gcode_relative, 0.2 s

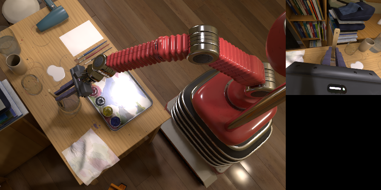R 501 703 887, 24 78 -58, 95 -30 -1, 16. Camera 2 733 2126, 22 -25 -94, -61 -79 7

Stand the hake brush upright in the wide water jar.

G91 G1 X0.0 Y0.0 Z0.0 A0.0 B0.0 C0.0 S45.8
